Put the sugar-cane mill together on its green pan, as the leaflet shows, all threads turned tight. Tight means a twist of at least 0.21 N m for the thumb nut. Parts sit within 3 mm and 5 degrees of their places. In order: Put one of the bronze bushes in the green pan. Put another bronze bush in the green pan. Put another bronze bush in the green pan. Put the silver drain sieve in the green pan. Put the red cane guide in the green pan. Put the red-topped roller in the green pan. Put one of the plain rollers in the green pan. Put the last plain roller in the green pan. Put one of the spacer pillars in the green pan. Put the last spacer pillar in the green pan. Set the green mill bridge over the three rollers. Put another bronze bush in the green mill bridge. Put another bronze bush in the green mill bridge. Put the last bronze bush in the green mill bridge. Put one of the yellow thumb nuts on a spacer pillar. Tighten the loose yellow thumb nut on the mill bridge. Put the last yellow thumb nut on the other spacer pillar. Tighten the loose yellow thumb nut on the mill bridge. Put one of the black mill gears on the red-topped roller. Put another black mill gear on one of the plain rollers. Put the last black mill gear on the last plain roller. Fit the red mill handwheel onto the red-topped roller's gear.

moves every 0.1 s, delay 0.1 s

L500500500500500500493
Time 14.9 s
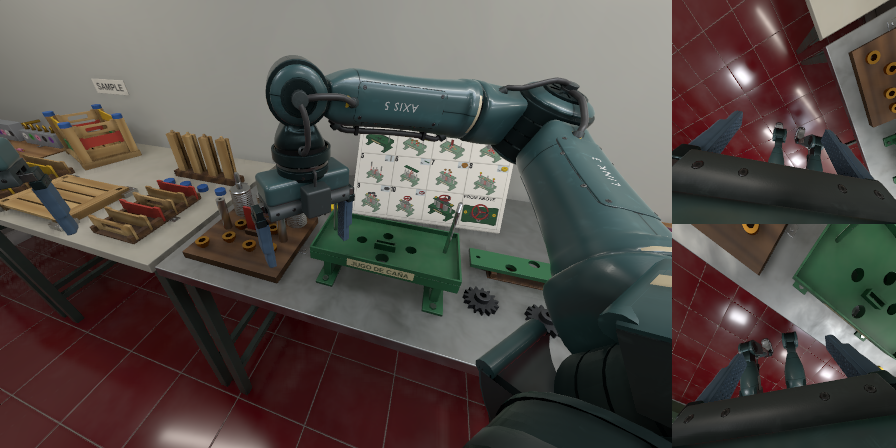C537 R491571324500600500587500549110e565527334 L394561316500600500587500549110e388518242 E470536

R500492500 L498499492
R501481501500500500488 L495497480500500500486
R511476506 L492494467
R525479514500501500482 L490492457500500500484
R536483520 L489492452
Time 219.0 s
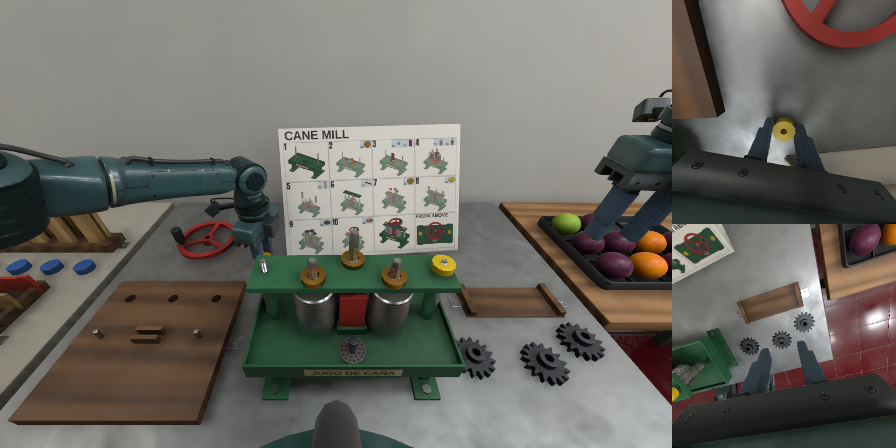C538 R596562318500600500600500493037e632535258 L460615359500600500527500596029e414538303 E500538

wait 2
L500486500
L501470500
L501456500
L501450498500500500500e498473494
L503451488
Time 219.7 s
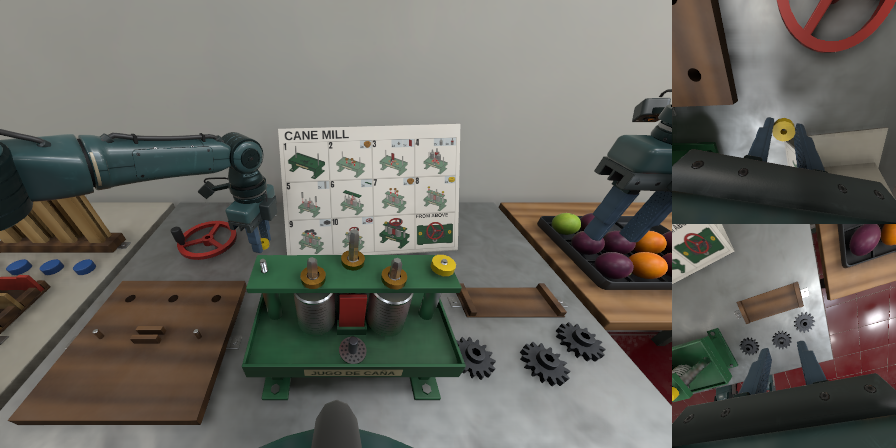C538 R596562318500600500600500493037e632535258 L461597358500600500527500596029e413529301 E500538

L506457475
L510462466500501500500
L512464461
L512465459499501500500
L512466458499501500500e492479485
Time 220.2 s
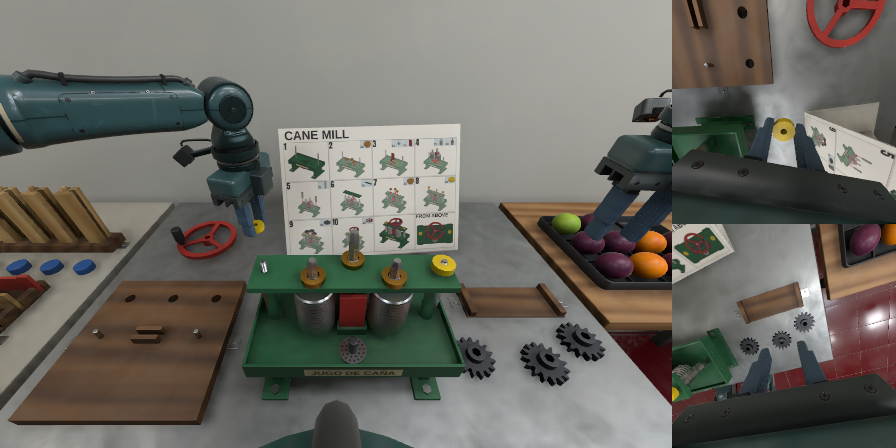C538 R596562318500600500600500493037e632535258 L466576340500600501528499596029e406517294 E500538

L512467458499501500500e494478485
L513467457
L514471455499501499500
L514478455499502499500
L511488463
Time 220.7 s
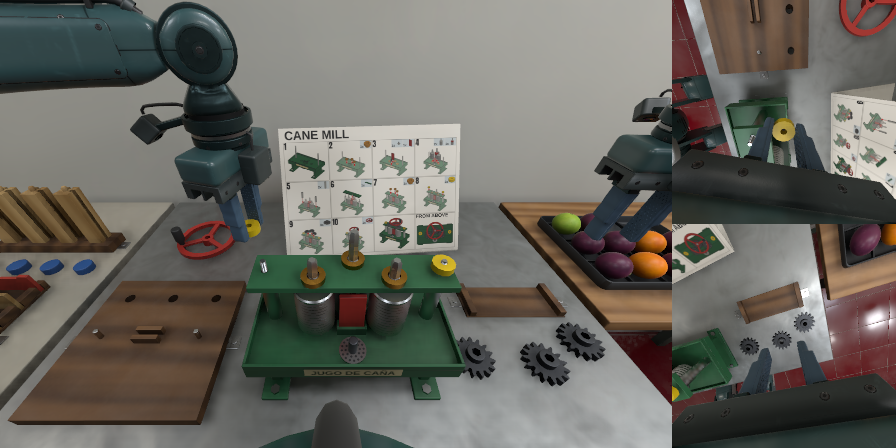C538 R596561318500600500600500493037e632535258 L472560317500600501530499595029e403508286 E500538

L508497474
L505502486
L502505495
hold
hold
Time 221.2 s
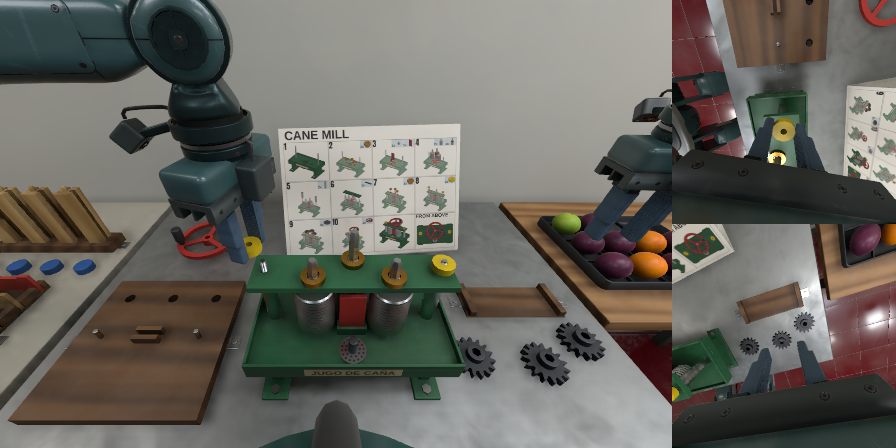C538 R596562318500600500600500493037e632535258 L475561309500600500531500595029e403507286 E500538

hold
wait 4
L506503498e506495501
L512506496
L509506497
L503505499
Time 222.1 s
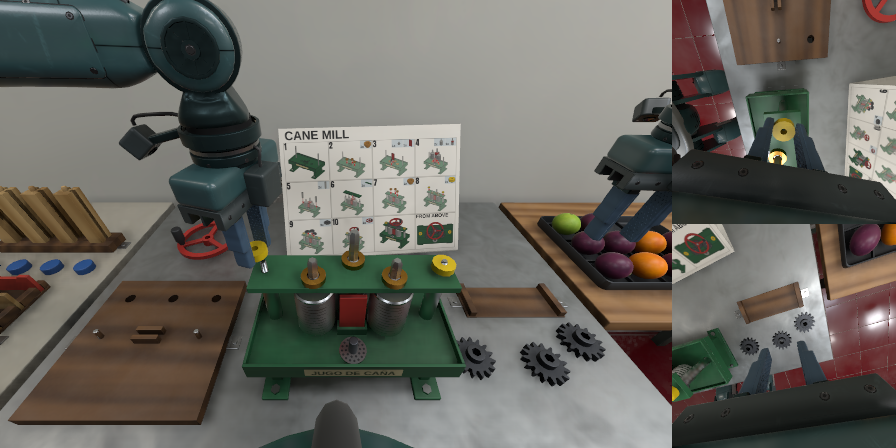C538 R596562318500600500600500493037e632535258 L478562308500600500531500595029e405505287 E500538

L500505500
L500505500
L500504500
hold
hold
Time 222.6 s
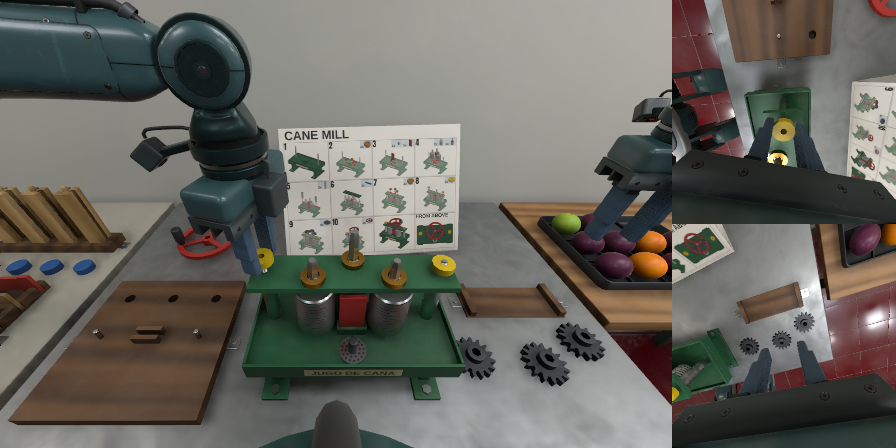C538 R596562318500600500600500493037e632535258 L478565308501600500531500595029e405506287 E500538

hold
L500502500
L500504500
L500506500
L500506500500504500500
L500504500501523500500
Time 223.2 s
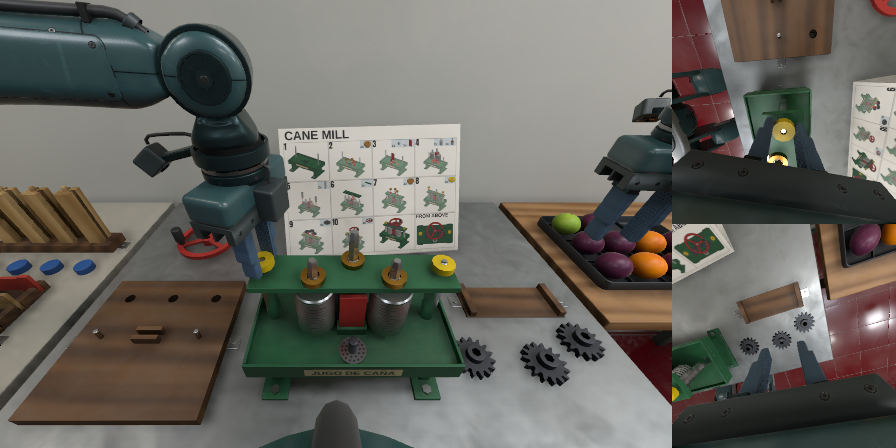C538 R596562318500600500600500493037e632535258 L478566308501600500530500595029e405507288 E500538

L500504500501543500500
L500504500500553500500
L499504500500555501500e499512506
L499504499500555500500e499511505
L499504499500556500500e498512505
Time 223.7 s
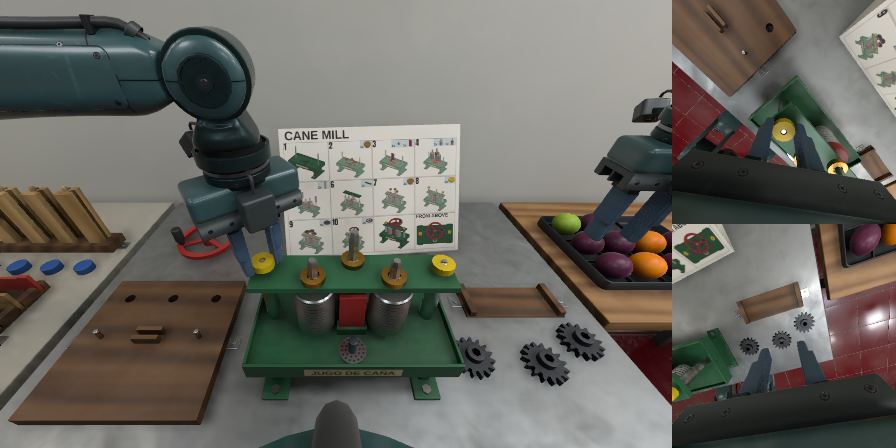C538 R596562318500600500600500493037e632535258 L478566309500600501591499542029e404513291 E500538

L499504499500556500500
L498504499500555501500
L498504499500555501500
L498504499500556501500e500511505
L497504499500556501500e500510504
